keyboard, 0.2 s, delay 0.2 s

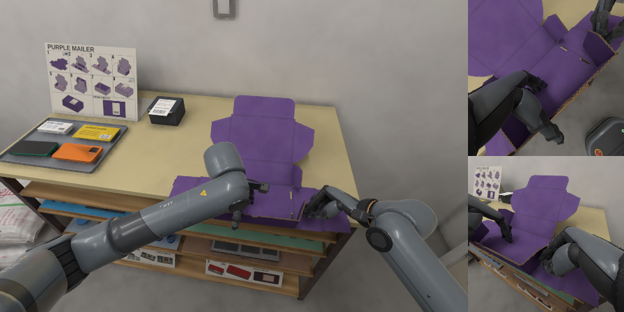R 202 539 335, -58 82 2, -1 -4 100, 0, tips 15 42 122, 24 51 125, 6 52 125, -13 52 121. L 22 556 350, -3 94 -33, -32 -32 -89, 96, tips 17 13 122, 29 -105 124, 6 -107 124, -18 -107 121. Base. Camera 1445, 0 70 71, 100 0 0

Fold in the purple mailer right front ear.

R> a26 w9 z24 thumb 0 -14 1 index 1 12 0 middle 0 13 0 ring -1 13 0
